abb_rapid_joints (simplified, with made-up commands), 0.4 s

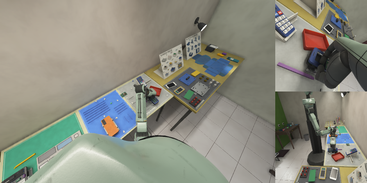R joints -41 17 98 -31 -93 51, 562 299 46, 0 0 -100, 96 -29 0, 0, tips 22 42 128, 25 67 131, 8 54 76, -13 52 67. Torso joints 614. Base. Head 40 52. Camera 88 49 805, 47 40 -78, 64 -76 0
MoveAbsJ [-41.4,16.6,98.2,-30.8,-92.8,50.8], v10, fine, tool0;
g_MoveTo 0.0;
Set_thumb [22.3,42.4,128.5];
Set_index [24.5,67.2,130.8];
Set_middle [8.2,53.7,76.0];
Set_ring [-13.4,52.1,67.2];
Set_torso [613.7];
Set_base [0.0,0.0,0.0];
Set_head [40.1,51.6];

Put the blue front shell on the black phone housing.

MoveAbsJ [-42.0,17.4,96.5,-32.2,-93.3,49.3], v20, fine, tool0;
g_MoveTo 0.6;
Set_thumb [23.4,49.5,125.2];
Set_index [25.9,60.5,127.4];
Set_middle [8.2,53.7,75.9];
Set_ring [-13.4,52.2,67.3];
Set_base [-0.1,0.0,0.0];
